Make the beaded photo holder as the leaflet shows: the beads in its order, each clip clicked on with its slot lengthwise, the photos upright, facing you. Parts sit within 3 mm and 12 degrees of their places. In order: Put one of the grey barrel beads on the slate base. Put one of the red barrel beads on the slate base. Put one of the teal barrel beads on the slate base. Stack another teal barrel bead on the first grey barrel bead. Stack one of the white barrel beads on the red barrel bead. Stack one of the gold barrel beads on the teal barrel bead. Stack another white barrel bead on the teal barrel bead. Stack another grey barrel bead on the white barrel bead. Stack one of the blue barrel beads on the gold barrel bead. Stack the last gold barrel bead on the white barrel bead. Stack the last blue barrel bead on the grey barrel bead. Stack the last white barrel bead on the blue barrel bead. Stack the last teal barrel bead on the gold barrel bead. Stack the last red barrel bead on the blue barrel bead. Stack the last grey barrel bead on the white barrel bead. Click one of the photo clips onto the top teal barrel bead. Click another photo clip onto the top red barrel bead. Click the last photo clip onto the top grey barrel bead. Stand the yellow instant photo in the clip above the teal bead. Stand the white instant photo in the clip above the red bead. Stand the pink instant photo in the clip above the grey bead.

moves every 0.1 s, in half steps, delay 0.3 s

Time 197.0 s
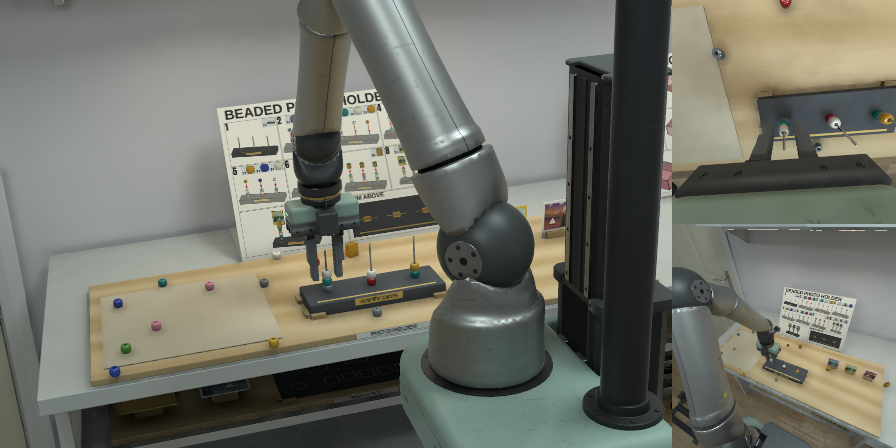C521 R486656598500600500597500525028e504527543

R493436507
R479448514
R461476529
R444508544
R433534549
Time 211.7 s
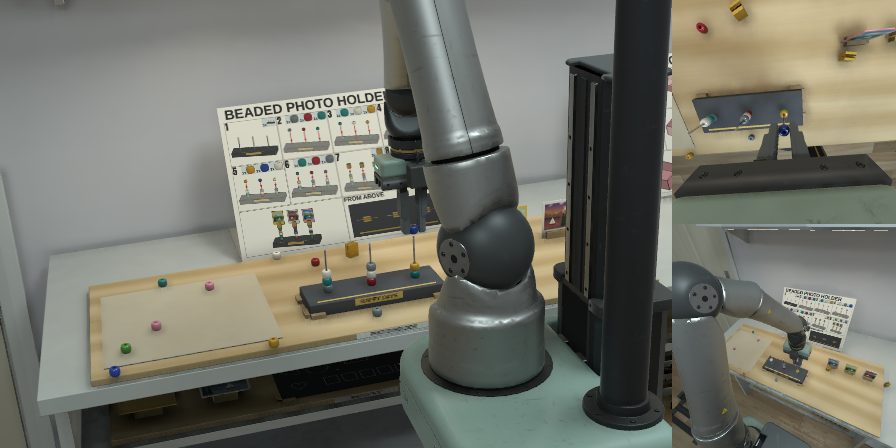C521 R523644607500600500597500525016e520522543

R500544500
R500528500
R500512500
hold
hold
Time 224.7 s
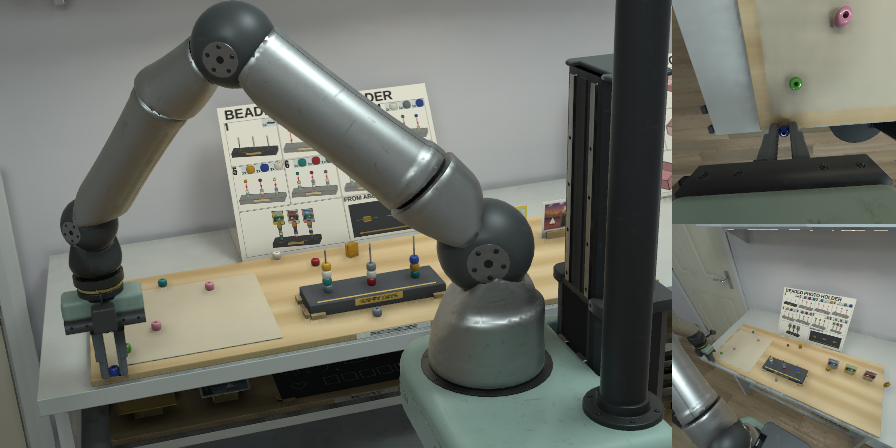C521 R409668548500600500597500525015e469546520

R575460544
R586464550
R591468553
R592470551
R592472551
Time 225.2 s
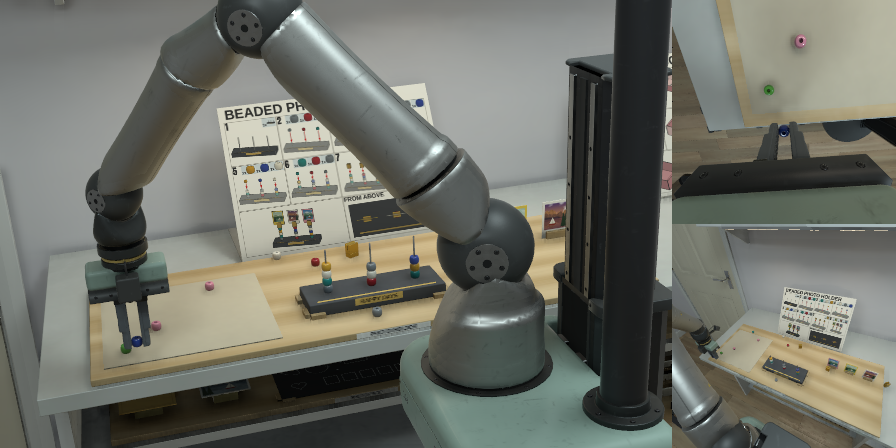C521 R422657556499600500597501525015e481535523

R591472553
R591474553
R592476551
R592476551
R591476553
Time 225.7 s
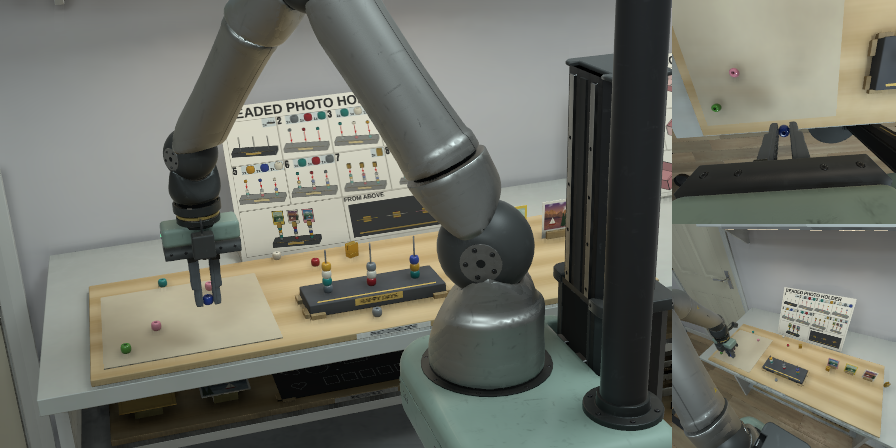C521 R447649570499600500597501525015e498526528

R591476553
R592478551
R591480553
R593482554
R592486551
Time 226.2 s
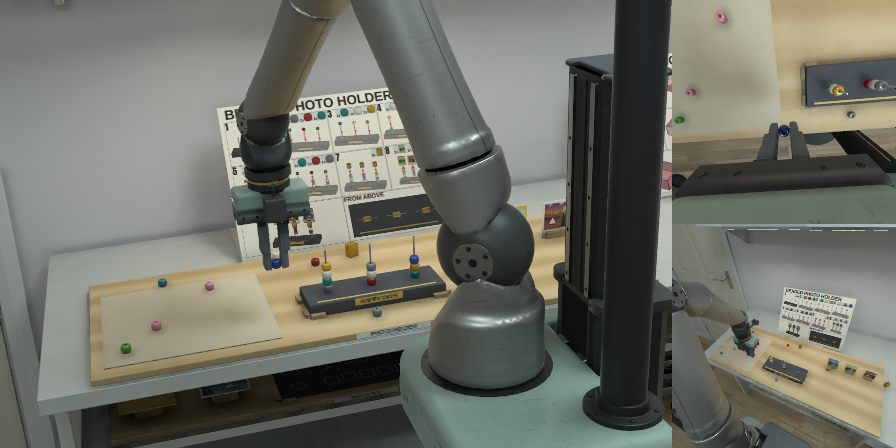C521 R473642585499600500597501525015e512521531

R588492551
R573500544
R557506532
R535512519
R518514510
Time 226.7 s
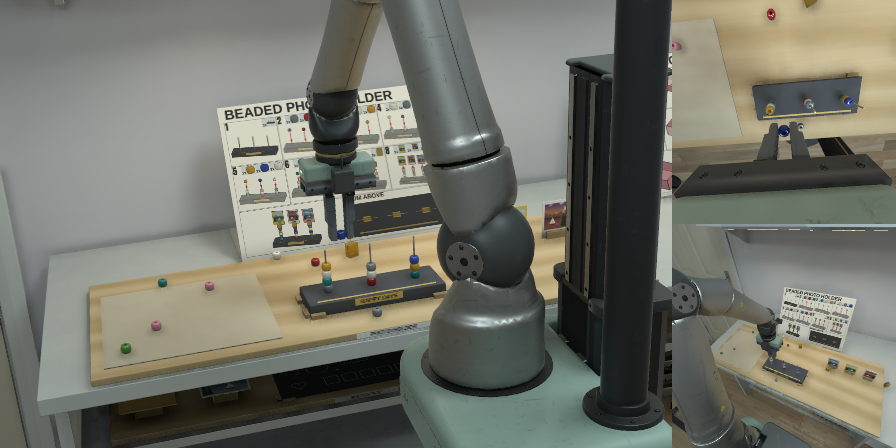C521 R498639599499600500597501525015e518520535

hold
R502502500
hold
hold
R498508500
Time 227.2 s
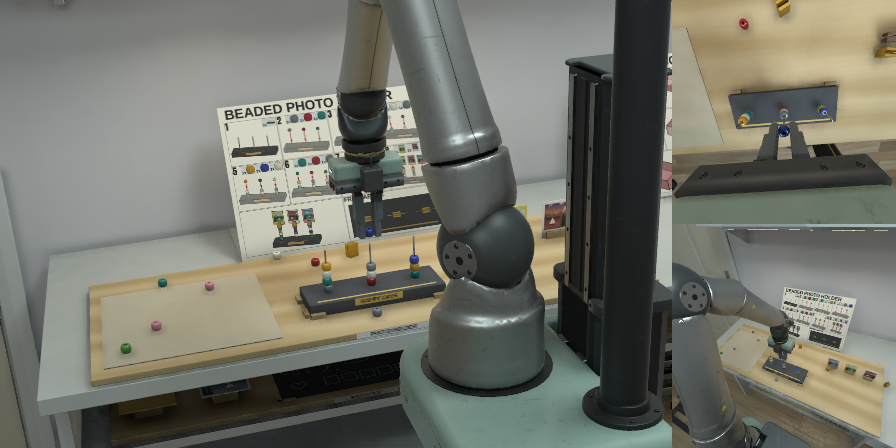C521 R505641602500600500597500525015e518521537

R498518500
R500524500
R500526500
R500532502
R500538502
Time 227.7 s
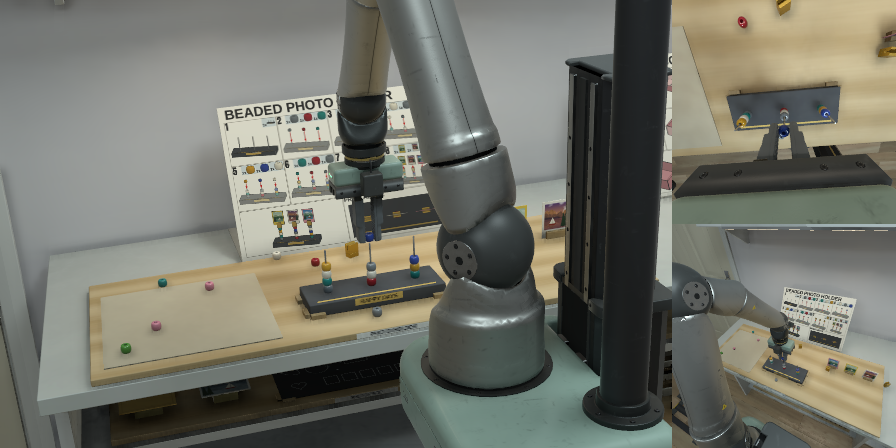C521 R504644602500600500597500525015e516522539

R500532500
R500522498
R500510500
hold
hold
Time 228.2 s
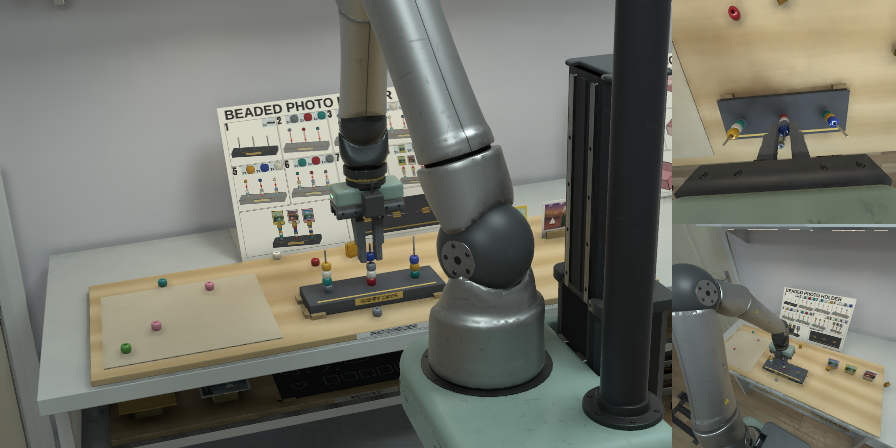C521 R504653602500600500597500525015e512525544

hold
R500500500500500500513
hold
hold
hold
R500494500
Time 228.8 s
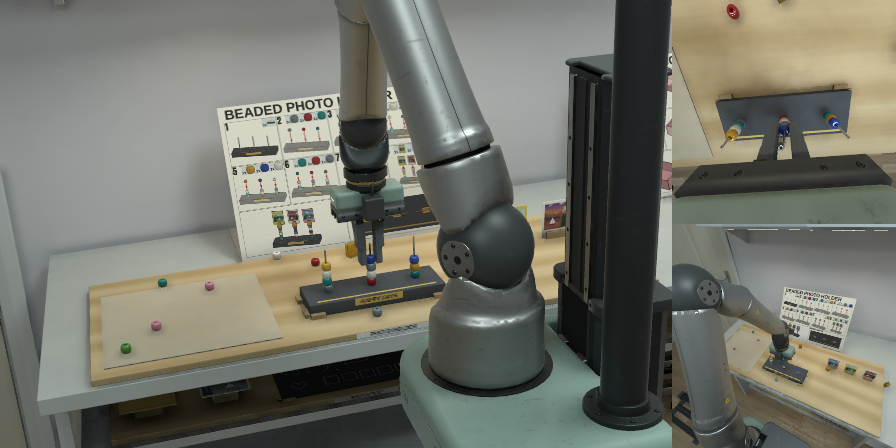C521 R504653602500600500597500525029e512525545

R500480500
R498460502
R495440505
R479446522
R456472546
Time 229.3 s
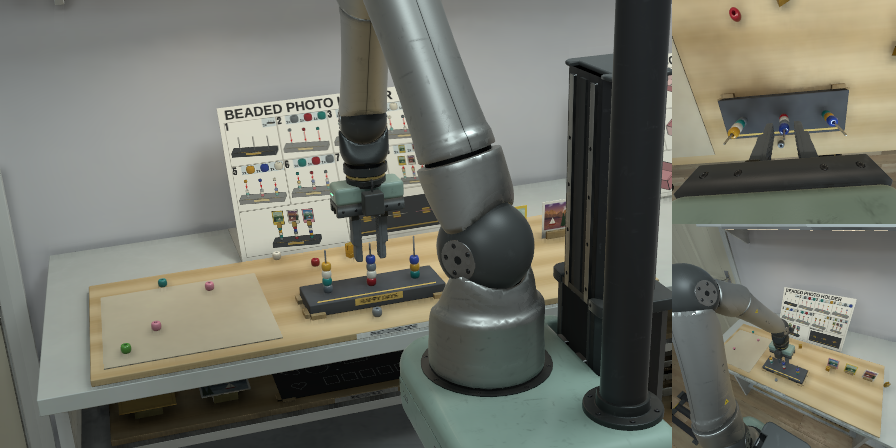C521 R504648603500600500597500525028e514523542

R437500567
R432516574
R429524577
R427528579
R427530577
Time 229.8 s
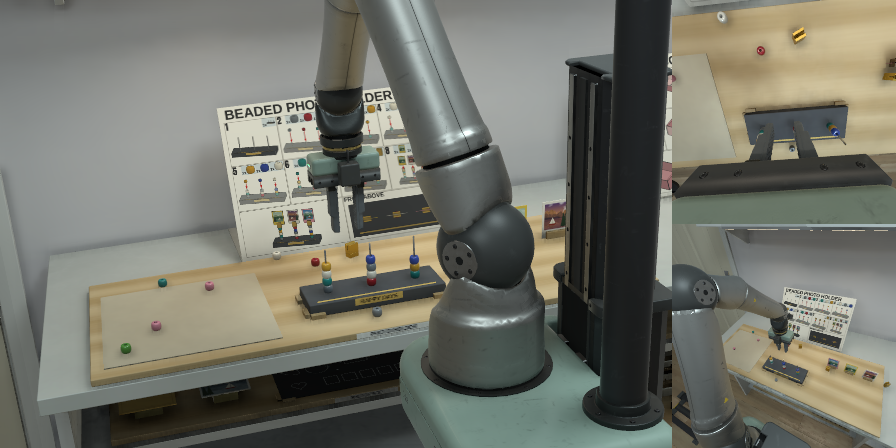C521 R492642616500600500597500525028e507527547

R429534575
R431536576502500500500
R434538574
R442538564
R455540548
